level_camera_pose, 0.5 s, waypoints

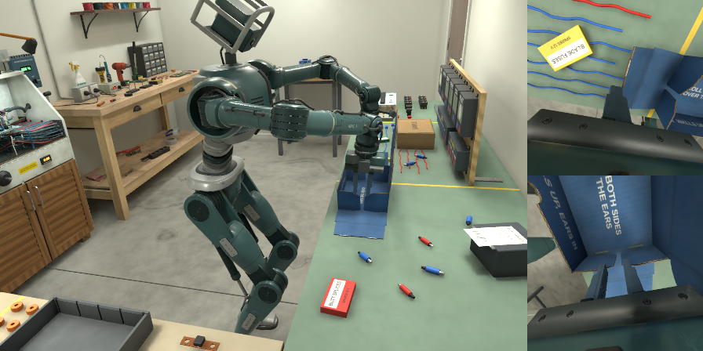R 260 531 1091, -7 100 2, 96 8 -27, 27. L 366 521 1435, 0 100 1, -30 1 -95, 0. Base. Camera 607, -3 39 92, 100 8 0
R565633523493600502596508473027 L591630609500600501470501405000 B500500500

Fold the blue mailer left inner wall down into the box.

R565635522493600502596508473029 L588622597500600500470500405000
